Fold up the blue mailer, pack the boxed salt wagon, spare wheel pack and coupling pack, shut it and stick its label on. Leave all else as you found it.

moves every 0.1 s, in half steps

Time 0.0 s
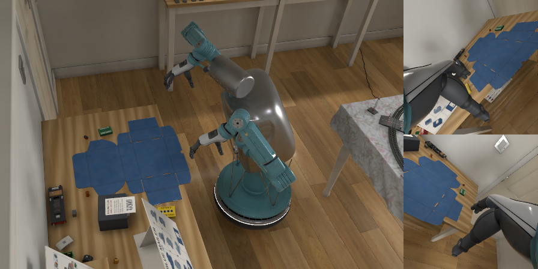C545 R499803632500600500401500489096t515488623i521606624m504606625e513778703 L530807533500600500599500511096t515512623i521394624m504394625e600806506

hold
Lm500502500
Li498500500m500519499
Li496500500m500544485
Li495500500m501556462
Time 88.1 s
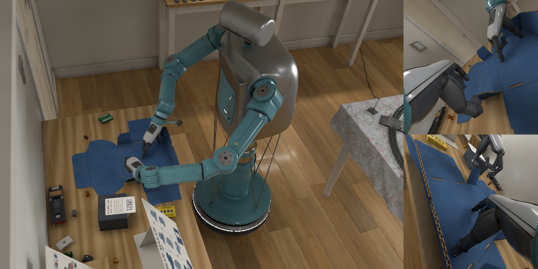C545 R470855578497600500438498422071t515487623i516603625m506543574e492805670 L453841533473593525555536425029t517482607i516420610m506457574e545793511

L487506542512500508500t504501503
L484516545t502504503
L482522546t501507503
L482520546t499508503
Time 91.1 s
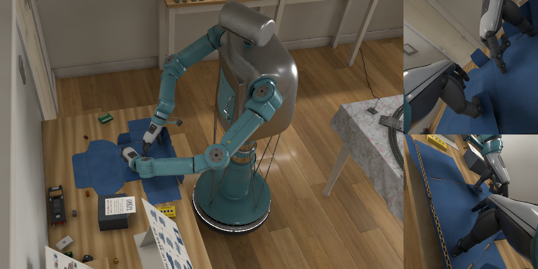C545 R470855578497600500438498421071t515487623i515602625m506543574e492805670 L446850554471592527554539425030t517484608i516422609m506457574e539798520

L508478461484500488500t500495499i501506499
L511484455481500485500i501505500
L511492452481498485500
L511500458482498486500
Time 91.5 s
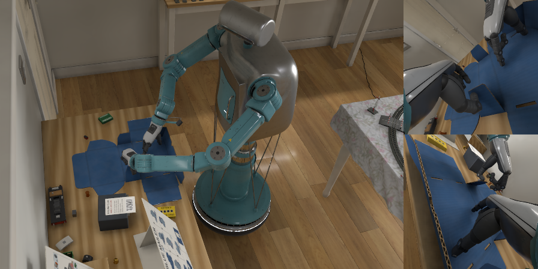C545 R470855578497600500438498421071t515487623i515602625m506543574e492805671 L449846544479597514556524421018t517477606i517431608m506457574e539791515

Rt506524505 L509506462482498486500t500497500
L506506459482494486500e493472490
L502504460482490489500t501496500
L500502476489494494500t500499499i500503499
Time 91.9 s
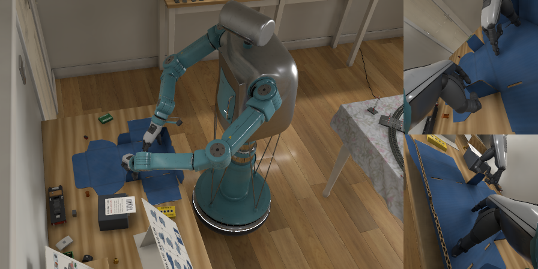C545 R470855578497600500438498421071t515487623i515602625m506543574e492805671 L451846535488599500561508421015t517475606i518433608m506457574e538786513

L498502491t501499500i500501500
Lt500499500i500502500
Li500499501
Li500499500
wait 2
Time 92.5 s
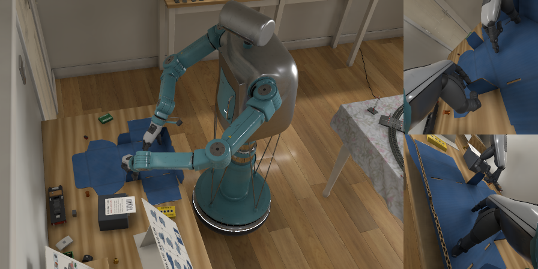C545 R470855578497600500438498421071t515487623i515602625m506543574e492805671 L451846533489599497562504421013t517472606i518434608m506457574e538785513

Lt500496500i500505500
Lt500495500
hold
Li500505500
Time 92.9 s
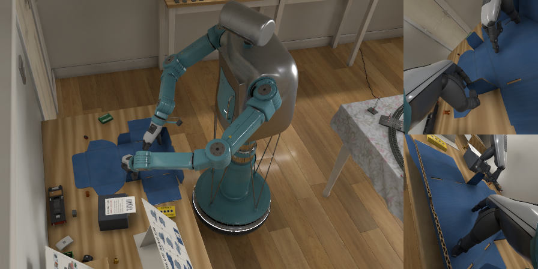C545 R470855578497600500438498421071t515487623i515602625m506543574e492805671 L451846534489599497562504421006t517468606i518438608m506457574e538785513

Li500505500
Lt500499500i500505500
Lt501498500i501505500
Lt501497500i501505500
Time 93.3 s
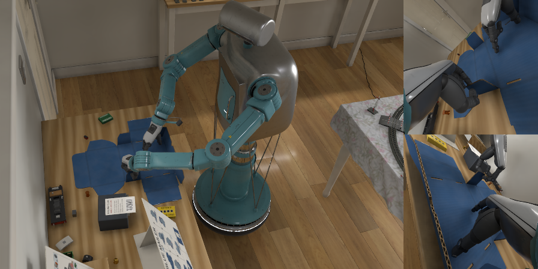C545 R470855578497600500438498421071t515487623i515602625m506543574e492805671 L451846534489599497562504421001t518466606i519444608m506457574e538785513

Rt505523505 Lt500496500i501505499
Li501505499
Lt500497500i500503500
Lt500498498i500504498
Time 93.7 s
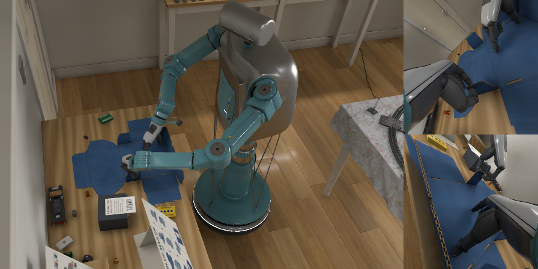C545 R470855578497600499438498422071t515487623i515602625m506543574e492805671 L451846534489599497562504421000t518464607i519447608m506457574e538785513

Lt501492495i501509494m500500497
Rt506523505 Lt502486491i503513490
Li502513490m500500497
Lt502485491i500513491m500500497
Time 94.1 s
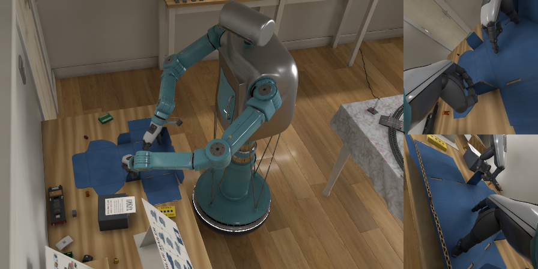C545 R470855578497600499438498422071t515487623i515602625m506543574e492805670 L451846534489599497562504421000t516463606i521448608m506457571e538785513

Lm500500497
L494502497500498500500m500500497
Lt505484491m500500497
hold
Ri502488503 Lm500500497
hold
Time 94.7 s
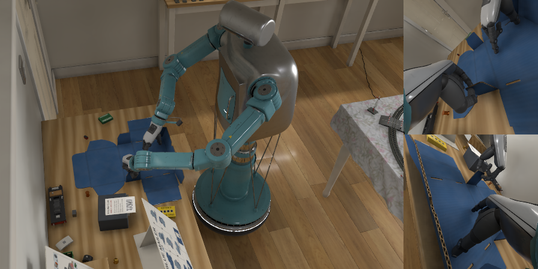C545 R470855578497600499438498422071t515487623i515602625m506543574e492805670 L452846534490599497562504421000t515463606i519448608m506456566e538785512

Lm500500497
hold
Ri501488502
L496502496m500499499
L500498503
Rt506524505 L507494510
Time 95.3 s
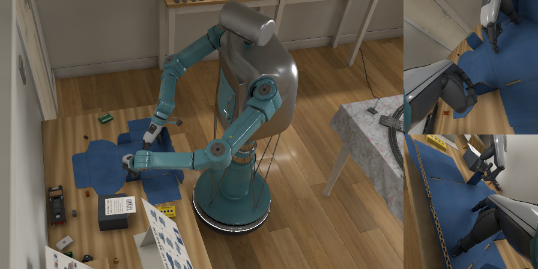C545 R470855578497600499438498422071t515487623i516602625m506543574e492805671 L452846534489599497562504421000t515463606i519448608m506456563e539785512

L515490513
L523490514
L532492514
L537494517
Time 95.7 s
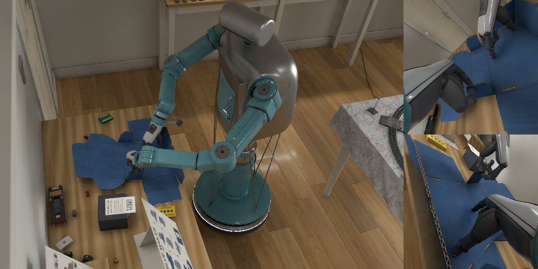C545 R470855578497600499438498422071t515487623i516602625m506543574e492805671 L456843537489599497562504422000t515463607i519448608m506455563e543784508

L540500520
L539506522
L539514522
L539520522
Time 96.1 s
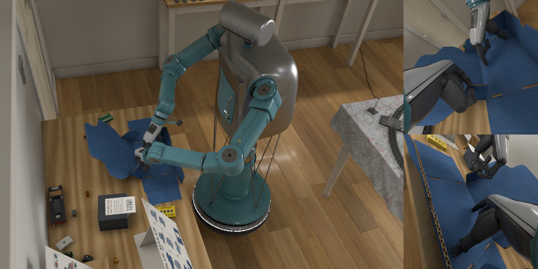C545 R470855578497600499438498421071t515487623i516602625m506543574e492805671 L464843542489599497562504422000t515462606i519448608m506455563e550784503

L536524519t507485490
L532528517
Ri500488503 L528530515e513502494
L522530512
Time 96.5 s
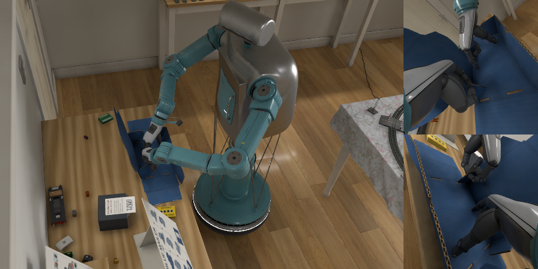C545 R470855578497600499438498421071t515487623i516602625m506543574e492805671 L470846545489599497562504422000t517462606i519448608m506455563e554785501

L515524508
L510520505
L504518502
L503518500
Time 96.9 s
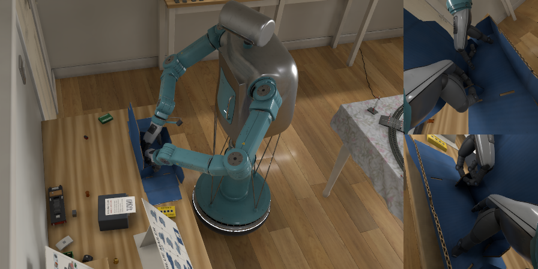C545 R470855578497600499438498421070t515487623i515601625m506543574e492805671 L473850546489599497562505422000t518462606i519449608m506455563e555786501

L501522499
L501526499
Ri501489502 L501532499
L503534497
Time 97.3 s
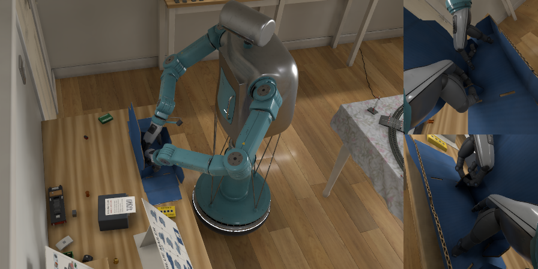C545 R471855578497600500438498421070t515487623i515602625m506543574e492805670 L473850547488599497562506422000t519463605i519448607m506455563e555786502

L504534496t501485492i503514491
hold
Ri500488502
hold
hold
hold
Ri501488503
hold
hold
Rt507522504
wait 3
Rt506521504
Rt506520504
Rt506519504
Rt506518504
Rt506517504
Rt506516503
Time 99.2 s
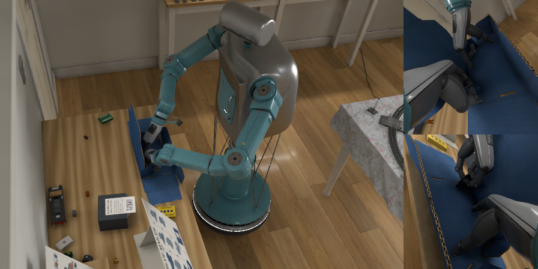C545 R470855578497600499438498421070t515486622i515601625m506543574e492805670 L473851547488599497562506422000t519463605i519448607m506455562e555786502

Rt506515503
Rt505515503
Rt505514503
hold
hold
hold
hold
hold
Rt504513503
hold
hold
hold
hold
hold
hold
Rt505512503
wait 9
Rt504512503
Ri500489502
R500524506t502515503
R500494506t501518503i500487500 L504534496
R498462504t501518500i500486496
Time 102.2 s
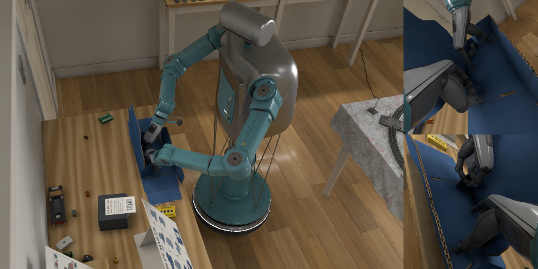C545 R471855578497600500438498422067t515489623i515599625m506543574e492805671 L473851547488599497562506422000t519463604i519448607m506455562e555786502

R497440497t500513494i500491492
R496436501499498501500t499510488i500497492
R492440515499492501500t499506491i500497492e478470523
R489446529499486501500t499503494i500496493e475468541
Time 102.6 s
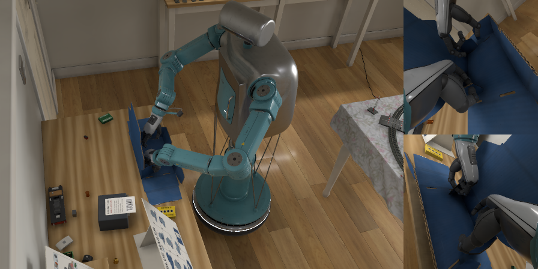C545 R471843580496600499439497421039t516510617i515584618m506543574e488800673 L473851547488599497562506422000t519463605i519449607m506455562e555786502

R484450542497482503500t500503497i500498498
R482458552494478503500t501510496i501491498m500500498
R479468563496476501500t500502498i499500500m500501500
R475480568497474503500t500504499i500495498m500500498
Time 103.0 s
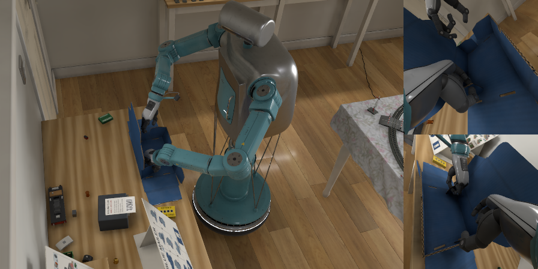C545 R467831592494600495453493412028t516517611i516577613m506543573e485794688 L472851547488599497562505422000t519463605i519448607m506455562e555786502

R474492572497474503500t500506499i501494498m500500497
R471502575499476501500t500508499i501492498
R469510576499476501500t501505499i501495499m500500497
R470516571499476501500t500492499i499508499m500500503
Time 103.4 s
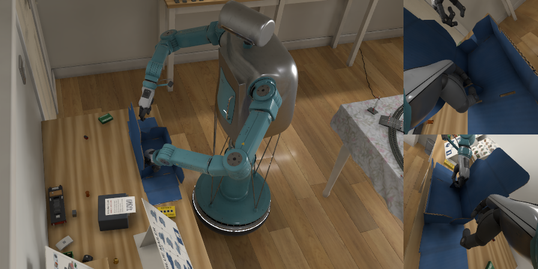C545 R462830608493599491470490405020t516523610i516571611m506543570e487790705 L472851547488599497562506422000t519463605i519448607m506455562e555786502

R470528565500478500500
R470540557501478499500
R472552547503478500500
R473562538503480500500
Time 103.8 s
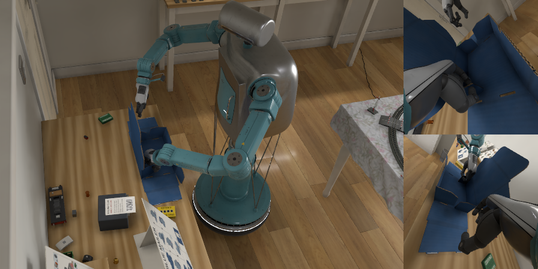C545 R456838620494599491486490401033t515513610i515580611m506543574e490789713 L472851547488599497562505422000t519463605i519448607m506455562e555786502

R474572531503480500500
R476564524503484500500
R487538512503490500500e499506493
hold
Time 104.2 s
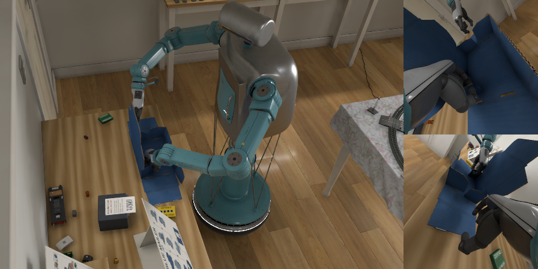C545 R452850626495600491498491400034t515513610i515580611m506543574e491792712 L472851547488599497562505422000t519463605i519448607m506455562e555786502

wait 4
R497502497
hold
R497502497
hold
hold
